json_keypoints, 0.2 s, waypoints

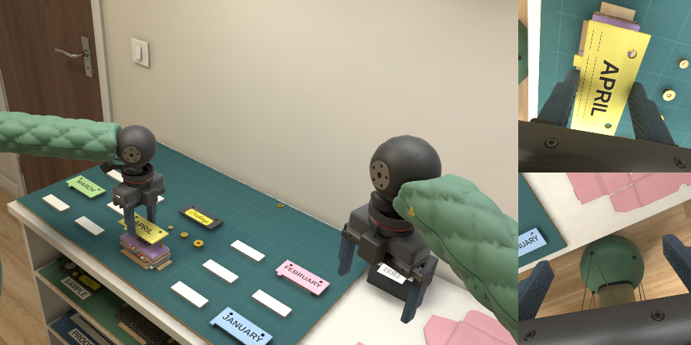R 651 -85 1091, 0 0 -100, 0 -100 0, 110. L 560 487 897, 0 0 -100, 98 21 0, 49. Camera 144 -369 1606, 58 64 -51, 77 -64 6
{"right": {"points": [651.0, -84.7, 1210.7, 650.7, -20.0, 1090.5, 650.7, -150.0, 1090.8]}, "left": {"points": [559.3, 487.0, 1017.2, 593.3, 494.1, 897.2, 525.8, 479.9, 897.1]}}

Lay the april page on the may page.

{"right": {"points": [651.1, -85.0, 1210.5, 650.9, -20.4, 1090.3, 650.9, -150.4, 1090.7]}, "left": {"points": [559.5, 486.6, 1004.7, 591.1, 493.3, 884.7, 528.2, 480.0, 884.6]}}
